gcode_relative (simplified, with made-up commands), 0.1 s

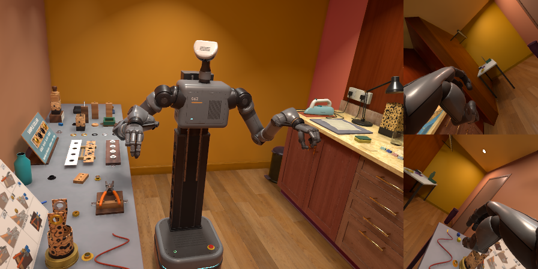R 528 -395 309, 57 -9 -82, 80 -14 58, 26, tips 16 25 124, 25 68 124, 6 68 124, -13 40 66. L 529 402 308, 56 10 -82, -81 -14 -57, 14, tips 17 -25 108, 26 -67 109, 6 -43 75, -13 -40 66. Base. Camera 1630 -477 809, -90 28 -34, 27 96 9

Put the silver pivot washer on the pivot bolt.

T1 G91 G1 X0.0 Y0.0 Z0.0 A0.0 B0.0 C0.0 S25.7
T2 G91 G1 X0.0 Y0.0 Z0.0 A0.0 B0.0 C0.0 S14.1
M100 (base) -0.5 0.0 -1.4
